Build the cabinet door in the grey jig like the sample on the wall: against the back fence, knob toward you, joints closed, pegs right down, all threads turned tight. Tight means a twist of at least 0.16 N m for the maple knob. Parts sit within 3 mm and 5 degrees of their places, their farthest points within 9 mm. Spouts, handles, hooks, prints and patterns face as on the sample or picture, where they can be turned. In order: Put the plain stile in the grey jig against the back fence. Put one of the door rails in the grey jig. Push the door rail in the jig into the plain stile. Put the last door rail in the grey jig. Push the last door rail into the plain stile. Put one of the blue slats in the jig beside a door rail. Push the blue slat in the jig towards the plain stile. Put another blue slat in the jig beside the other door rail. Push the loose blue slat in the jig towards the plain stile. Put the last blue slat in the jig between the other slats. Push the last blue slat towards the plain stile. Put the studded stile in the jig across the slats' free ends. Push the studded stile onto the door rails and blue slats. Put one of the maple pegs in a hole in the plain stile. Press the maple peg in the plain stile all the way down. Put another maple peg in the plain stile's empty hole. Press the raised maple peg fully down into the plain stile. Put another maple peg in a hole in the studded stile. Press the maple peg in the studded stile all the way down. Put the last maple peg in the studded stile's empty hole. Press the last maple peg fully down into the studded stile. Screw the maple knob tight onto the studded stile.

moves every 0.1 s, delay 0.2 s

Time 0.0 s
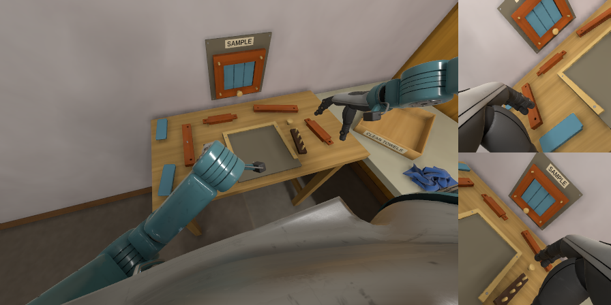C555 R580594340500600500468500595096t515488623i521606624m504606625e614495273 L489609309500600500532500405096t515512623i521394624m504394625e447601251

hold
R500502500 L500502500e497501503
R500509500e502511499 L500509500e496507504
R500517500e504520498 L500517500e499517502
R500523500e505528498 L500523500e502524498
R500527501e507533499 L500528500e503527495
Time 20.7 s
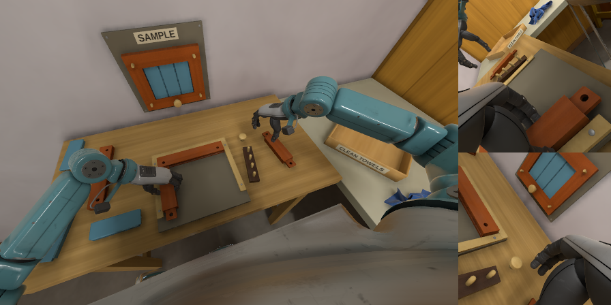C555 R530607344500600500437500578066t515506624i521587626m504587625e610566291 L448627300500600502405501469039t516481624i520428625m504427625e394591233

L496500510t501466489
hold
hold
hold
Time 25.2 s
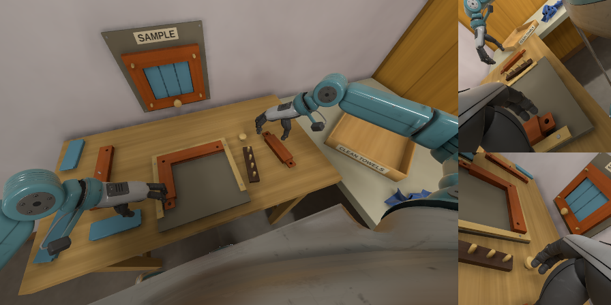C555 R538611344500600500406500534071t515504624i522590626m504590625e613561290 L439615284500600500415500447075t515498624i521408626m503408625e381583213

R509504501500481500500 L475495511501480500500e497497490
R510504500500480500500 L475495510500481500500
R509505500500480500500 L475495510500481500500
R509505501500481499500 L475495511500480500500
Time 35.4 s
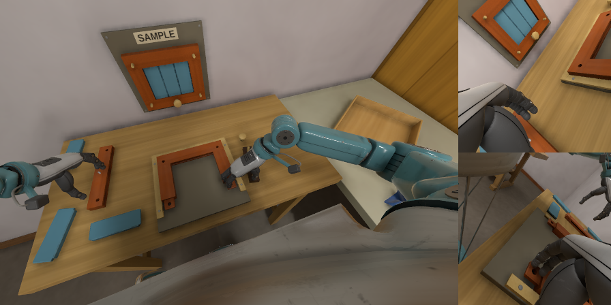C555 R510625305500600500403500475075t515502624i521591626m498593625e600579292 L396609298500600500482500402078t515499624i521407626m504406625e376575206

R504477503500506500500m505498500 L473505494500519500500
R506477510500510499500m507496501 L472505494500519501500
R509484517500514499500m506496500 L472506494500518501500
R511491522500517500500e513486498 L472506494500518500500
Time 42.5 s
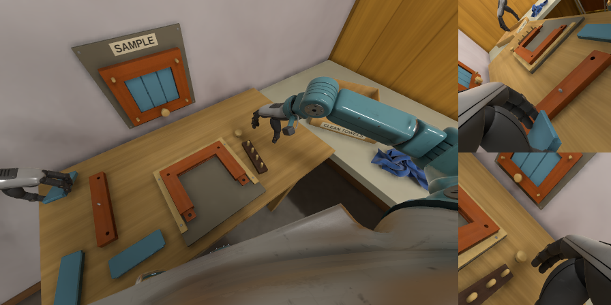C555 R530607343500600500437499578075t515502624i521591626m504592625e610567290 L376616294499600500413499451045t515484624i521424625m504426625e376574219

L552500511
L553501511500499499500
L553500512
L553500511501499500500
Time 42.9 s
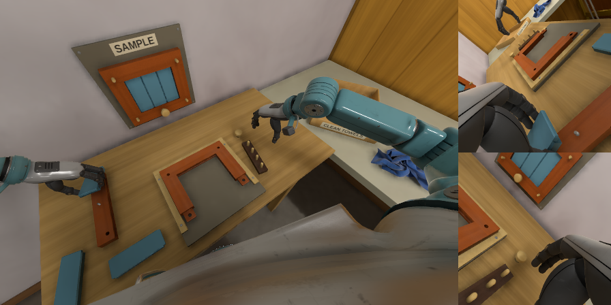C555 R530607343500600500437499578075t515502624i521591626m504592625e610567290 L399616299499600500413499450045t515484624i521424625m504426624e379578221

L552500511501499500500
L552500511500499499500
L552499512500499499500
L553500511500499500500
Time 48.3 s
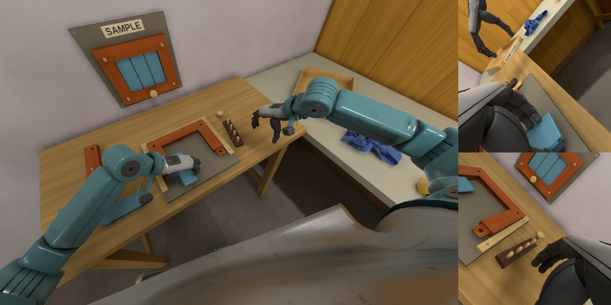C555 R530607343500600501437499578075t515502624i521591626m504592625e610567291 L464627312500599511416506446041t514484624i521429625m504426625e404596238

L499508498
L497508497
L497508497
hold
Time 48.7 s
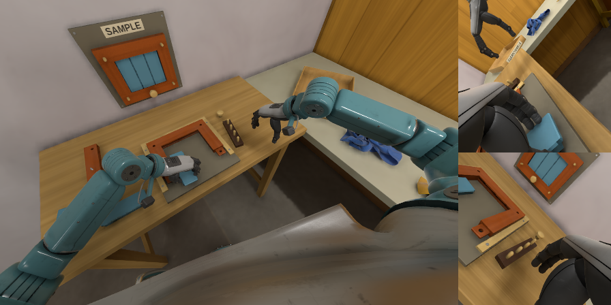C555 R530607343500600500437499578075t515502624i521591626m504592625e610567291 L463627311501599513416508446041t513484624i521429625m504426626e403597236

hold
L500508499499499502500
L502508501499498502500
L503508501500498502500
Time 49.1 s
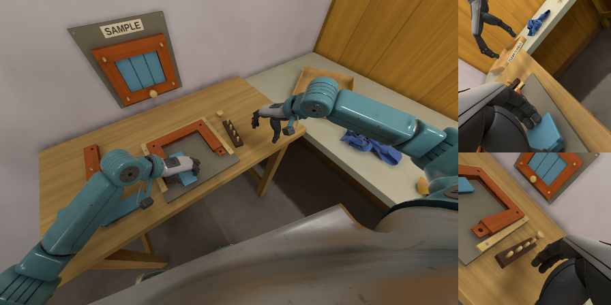C555 R530607343500600501437499578075t515502624i521591626m504592625e610567291 L464627311501599514417508445041t513484624i521429625m504426625e403597236

L504508501501498502500
L501508499
L496508496
hold
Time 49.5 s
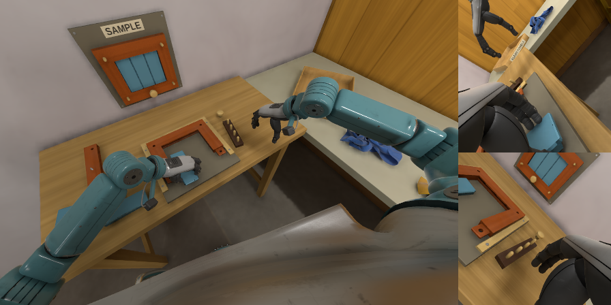C555 R530607343500600500437499578075t515502624i521591626m504592625e610567290 L464627312500599517418509443041t513483624i521429625m503427625e404598235

Lt505466490i499524492
L497508497
hold
Lt504474494i499519495m501510497
L498507498t501491499i500507499m500503499
L498506498498500502500t500501500i500499500m500499500
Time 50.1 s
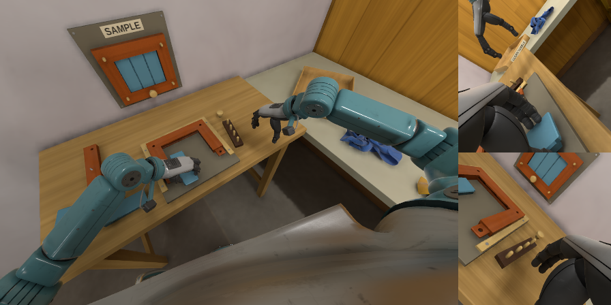C555 R530607343500600500437499578075t515502624i521591626m504592625e610567290 L464627311500599517418510443041t513482624i521427625m503425625e404598234

L499504498499500501500t500502500i500499500m500499500
L500502499t500502500i500498500m500498500
L501500500500500500500t500503500i500498500m500497500
L502499501t500506500i501494500m500494500
Lt501509500i501487500m501490500
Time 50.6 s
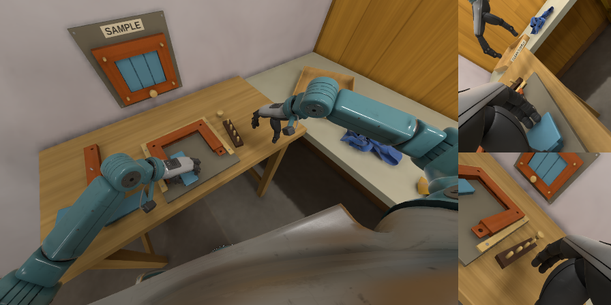C555 R530607343500600500437499578075t515502624i521591626m504592625e610567290 L464627311501599517418510443047t513485624i521425625m503422625e404598234

Lt502511500i500485500m501488500
L500500501497501500500t502507500i500490500m501492500
L500500502494501500500i500497500
L500499503490502500500
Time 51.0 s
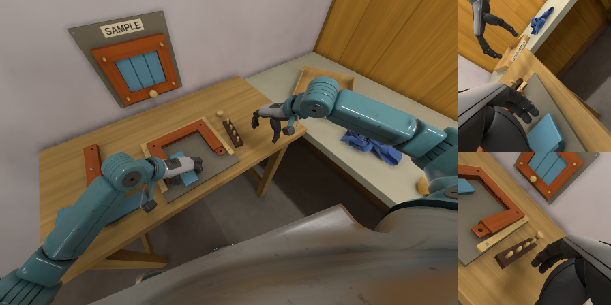C555 R530607343500600500437499578075t515502624i521591625m504592625e610567290 L464626311500599515418509443069t514495624i521410625m504411625e404597235

L500499504487502500500
L500499503491502500500
hold
L500500499499500500500
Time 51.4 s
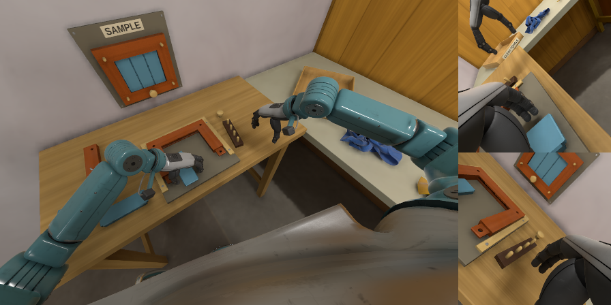C555 R530607343500600500437499578075t515502624i521591626m504592625e610567290 L464626312500600500416500445070t515496624i521411625m504410625e405595242

hold
hold
L499504501t500496500i500503500m500503500
L499506501500501501500t500494500i500505500m500505500
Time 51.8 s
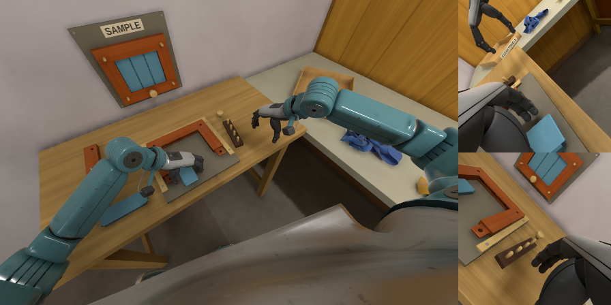C555 R530607343500600500437499578075t515502624i521591625m504592625e610567290 L464626312500600500416500445070t515496624i521411625m504410625e406595242

L499506501500502501500t500494500i500505500m500505500
L500504501t500495500i500505500m500505500
Lt500495500i500505500m500505500
L500501500t500496500i500505500m500505500
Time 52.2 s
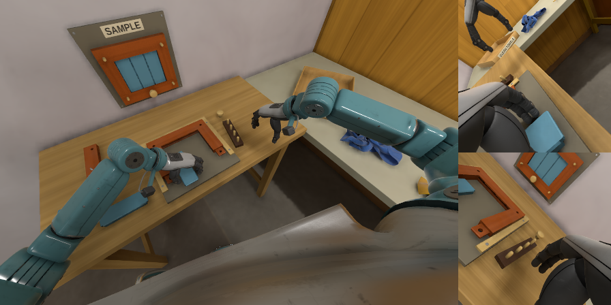C555 R530607343500600500437499578075t515502624i521591626m504592625e610567290 L464628312499600500415499447057t515489624i521417625m504417625e406595243

Lt500496500i500505500m500505500
Lt500496500i500505500m500505500
L498500499t500501500i500501500m500505500
L496500498500499500500t501494500i500504500m500501500
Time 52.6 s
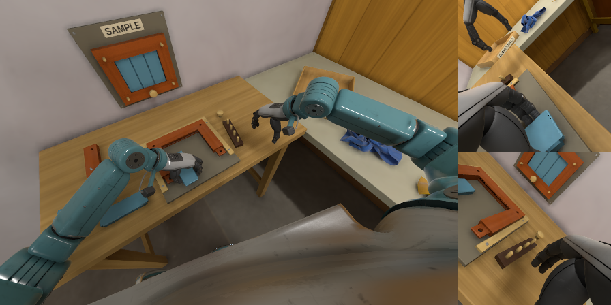C555 R530607343500600500437499578075t515502624i521591625m504592625e610567290 L464629312499600500416499447050t515487624i521422625m504421625e406595243

L495500497500498500500t501480497i499511498m500505498
L495501497t503467493i499519496m500508498
Lt503466491i499521495m500511497
Lt503466491i500523495m500513497
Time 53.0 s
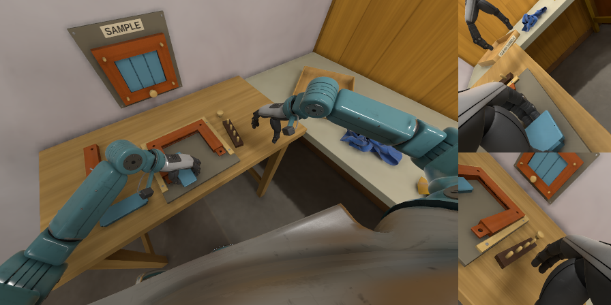C555 R530607343500600500437499578075t515502624i521591626m504592625e610567290 L462629311499600500416500445047t515484624i521423625m504422625e405595241

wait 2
L500500500t502474494i499518496m500510498
L500499500t501491499i499506499m500504499
Lt500501500i500499500m500499500
Lt500501500i500499500m500499500
Lt500501500i500498500m500498500
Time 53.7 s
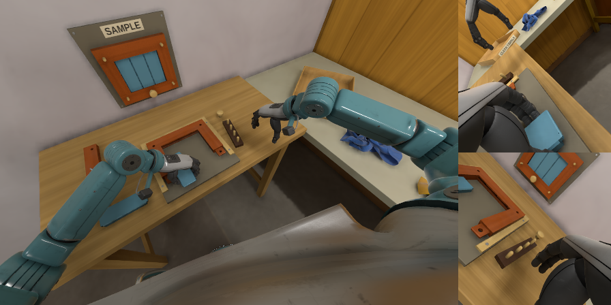C555 R530607343500600500437499578075t515502624i521591625m504592625e610567290 L462628311499600500416499445048t515485624i521422625m504421625e404595241

L501500499t500502500i500498500m500498500
L505500493t500506500i500495500m500494500
L510500485t501508500i500493500m500493500
L515500479t501505500i500495500m500496500
L516500475500499500500
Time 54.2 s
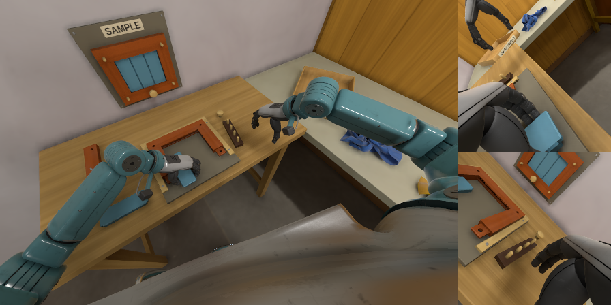C555 R530607343500600500437499578075t515502624i521591626m504592625e610567290 L463628309499600500416499445057t514489624i521417625m504416625e405596239

L509500476500496499500
L499500480500492499500
L491500484500490500500
L489500487500489500500
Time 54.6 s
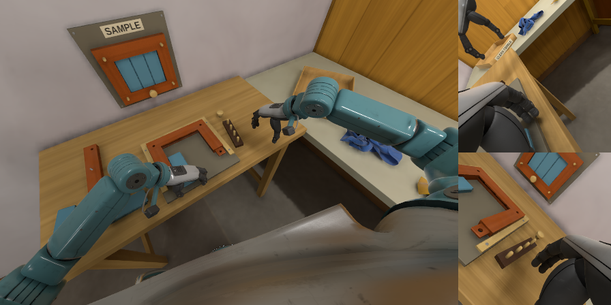C555 R530607343500600500437499578075t515502624i521591626m504592625e610567290 L468628298500600500420500440064t515493624i522414625m504414625e404599232

L489501495500489500500
L490501503500490500500
L492500509500491500500
L493500513500490500500
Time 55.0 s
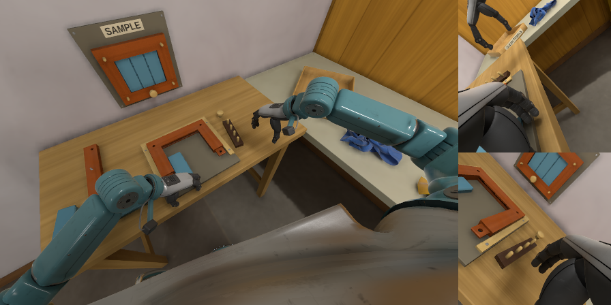C555 R530607343500600500437499578075t515502624i521591626m504592625e610567290 L463628296500600501429500429064t515493624i522414625m504414625e402599226

L493500514500490500500
L492500513500490500500
L492500513500490500500
L493500513500491500500
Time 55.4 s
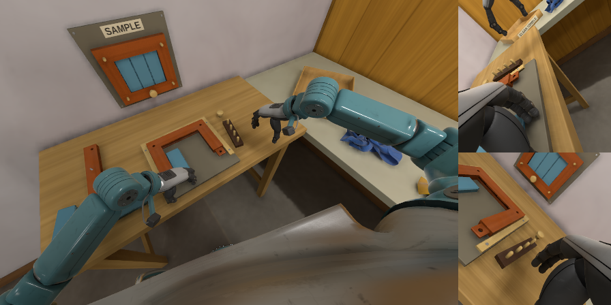C555 R530607343500600500437499578075t515502624i521591626m504592625e610567290 L460628301500600500440500420064t515493624i522414625m504414625e404600227

L494500511500492501500
L495500508500494501500
L496500507500495500500
L497500506500496500500
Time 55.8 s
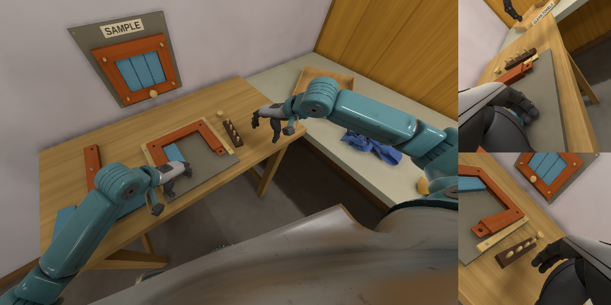C555 R530607343500600500437499578075t515502624i521591626m504592625e610567290 L457628306500600500451500413064t515493624i522414625m504414625e406601228

L498500503
L499500501500499500500
hold
Lm499499500
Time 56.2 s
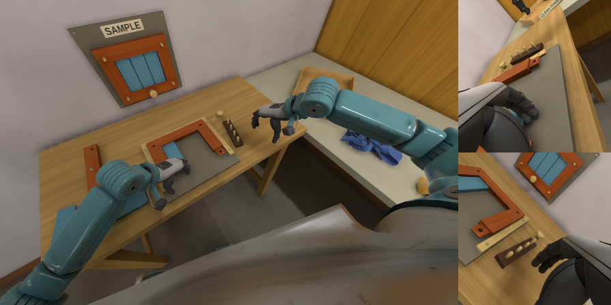C555 R530607343500600500437499578075t515502624i521591625m504592625e610567290 L456628308500600500455500411064t515493624i522414625m505414625e407601229

Lt500502500i500498500m499496500
L501500498t500507500i500493500m499490500
L503499496m499489500
L504491495m499490500
L503482495m499494499
L499473496500497500500m500501500
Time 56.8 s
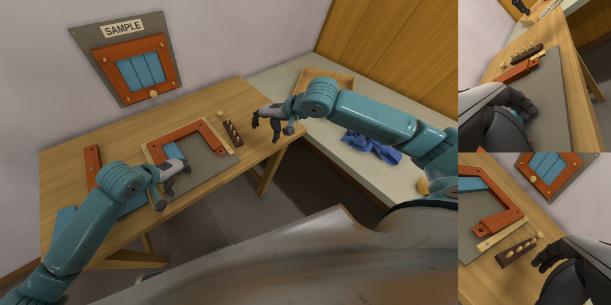C555 R530607343500600500437499578075t515502624i521591626m504592625e610567290 L457627306500600500456500410078t515499625i522407626m504404625e407601229

L494470496500494500500m500504500
L487479495500488500500m501504500
L481492493500483500500
L479500492500481500500
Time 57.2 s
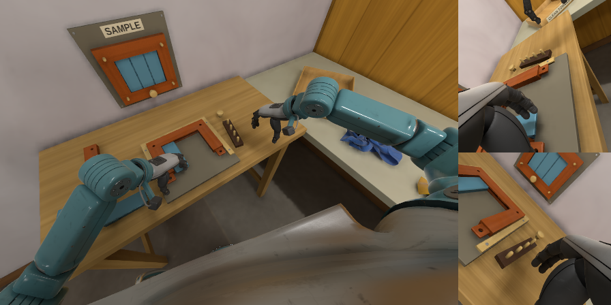C555 R530607343500600500437499578075t515502624i521591626m504592625e610567290 L455616304500600500465500407078t515500624i522407625m504406625e406600231

L478501492500481500500
L478500492500481500500
L478500492500481500500
L478500492500481500500
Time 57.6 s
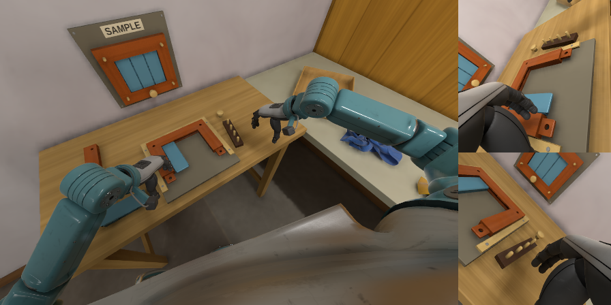C555 R530607343500600500437499578075t515502624i521591626m504592625e610567290 L445616301500600501492501400078t515500624i522407625m504406625e406602224

L478501492500481501500
L479501492500481501500
L478500492500481500500
L478500492499481500500
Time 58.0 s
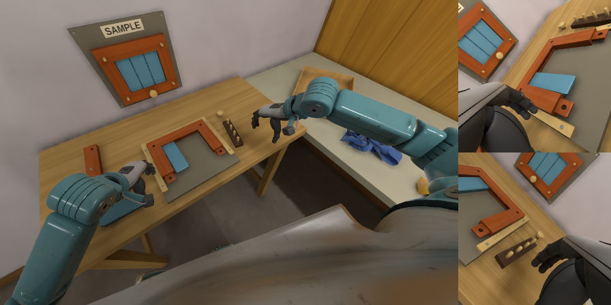C555 R530607343500600500437499578075t515502624i521591626m504592625e610567290 L436616298500600501521501402078t515500624i522407625m504406625e407603219

L478501492499481500500
L481505493500483500500
L483509494500485501500
L490515496500491501500
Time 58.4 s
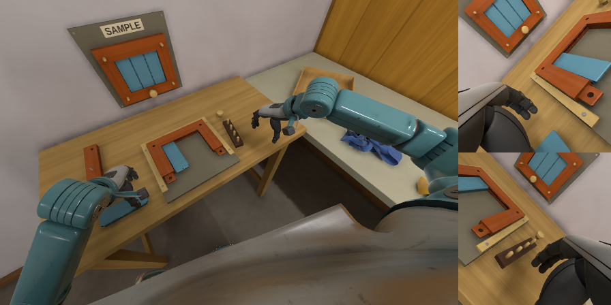C555 R530607343500600500437499578075t515502624i521591625m504592625e610567290 L427617294500600501547500412078t515500624i522407625m504406625e408604216

L496518499500496500500
L499513500
L500505500
hold
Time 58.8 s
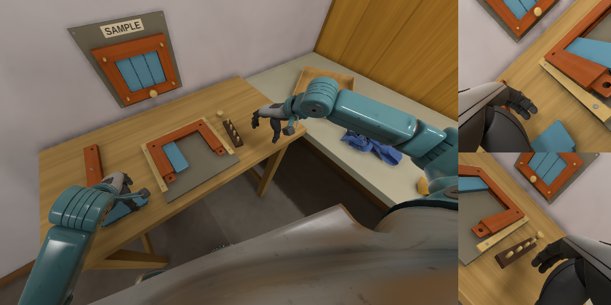C555 R530607343500600500437499578075t515502624i521591625m504592625e610567290 L424623293500600500555500416078t515500624i522407625m504406625e409605212

hold
L500506500t500497500i500502500m500503500
L500512500t500495500i500505500m500505500
L500514499500501500500m500505500
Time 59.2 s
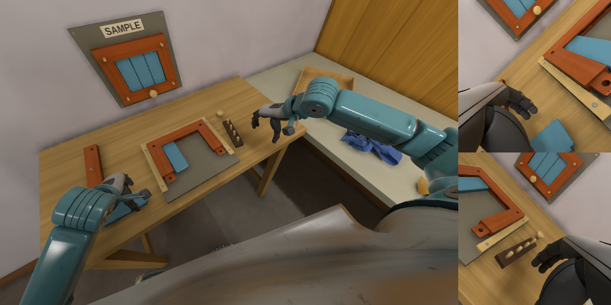C555 R530607343500600500437499578075t515502624i521591626m504592625e610567290 L424625293500600500555500416076t515499624i522408625m504408625e409605211

L500513499t500495500i500505500m500505500
L500512500t500496500i500505500m500505500
L500510500t500496500i500505500m500505500
L500506500t500496500i500505500m500505500
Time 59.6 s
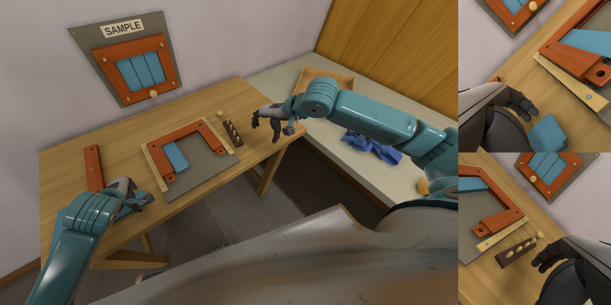C555 R530607343500600500437499578075t515502624i521591626m504592625e610567290 L424630293500600500554500416065t515494624i521414625m504413625e410605208

Lt500496500i500505500m500505500
Lt500496500i500505500m500505500
Lt500496500i500505500m500505500
Lt500496500i500505500m500505500
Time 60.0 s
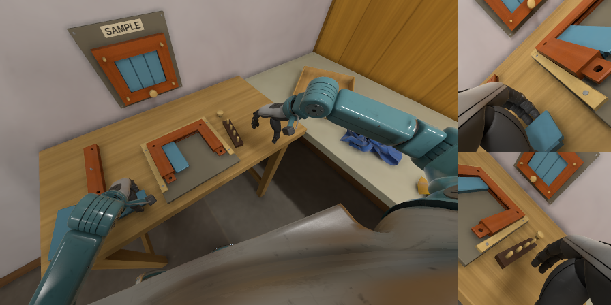C555 R530607343500600500437499578075t515502624i521591626m504592625e610567290 L424631293500600500554500416054t515489624i521420625m505419625e410605208

Lt500496500i500505500m500505500
Lt500495500m500501500
Lt501481497i499511498m500504499
Lt502469493i499518496m500508498
Lt503465491i499521494m500511497
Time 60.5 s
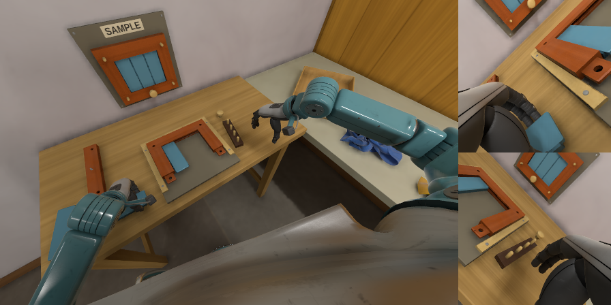C555 R530607343500600500437499578075t515502624i521591625m504592625e610567290 L424631293500600500554500416049t515488625i521424626m505423625e410605208

Lt503465491i499524494m500513497
Lm500514497
hold
Lm500512497
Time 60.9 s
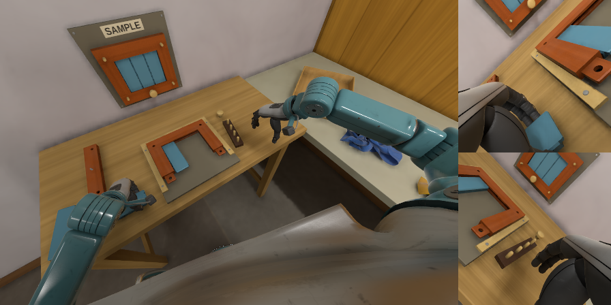C555 R530607343500600500437499578075t515502624i521591626m504592625e610567290 L424631293500600500554500416046t515485624i521424625m504424625e410605207

L500499500
L500491500
L501481501
L503470502500501500500
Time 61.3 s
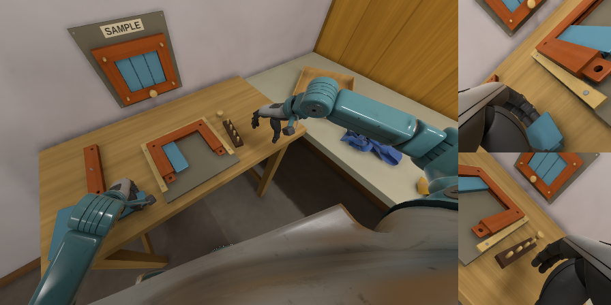C555 R530607343500600500437499578075t515502624i521591626m504592625e610567290 L424630293500600500554500416046t515486625i521425625m504424625e410605208

L506464503500504500500
L513472507500510500500
L521485511499515501500
L525494512499518501500
